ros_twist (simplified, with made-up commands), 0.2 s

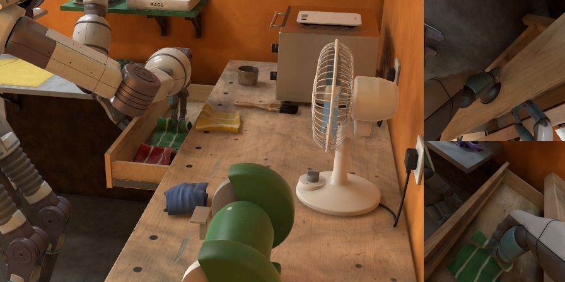R 457 383 758, -1 -32 -95, 0 95 -32, 0, tips 23 50 151, 30 70 153, 6 69 152. L 322 389 775, 95 -30 13, -9 16 98, 0, tips 83 -118 98, 33 -101 130, 7 -105 137. Base. Camera 956 -1598 1614, -16 89 -42, 98 18 1

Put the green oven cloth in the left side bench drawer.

right_twist: {linear: {x: 0.000, y: 0.040, z: -0.050}, angular: {x: -0.03, y: -0.02, z: 0.00}}
right_gripper: {position: 0.000}
right_thumb: {thumb_x: 0.000, thumb_y: 0.000, thumb_z: 0.000}
right_index: {index_x: 0.000, index_y: 0.000, index_z: 0.000}
right_middle: {middle_x: 0.000, middle_y: 0.000, middle_z: 0.000}
left_twist: {linear: {x: 0.000, y: 0.000, z: 0.000}, angular: {x: 0.00, y: 0.00, z: 0.00}}
left_gripper: {position: 0.000}
left_thumb: {thumb_x: 0.000, thumb_y: 0.000, thumb_z: 0.000}
left_index: {index_x: 0.000, index_y: 0.000, index_z: 0.000}
left_middle: {middle_x: 0.000, middle_y: 0.000, middle_z: 0.000}
cmd_vel: {linear: {x: 0.000, y: 0.000}, angular: {z: 0.00}}
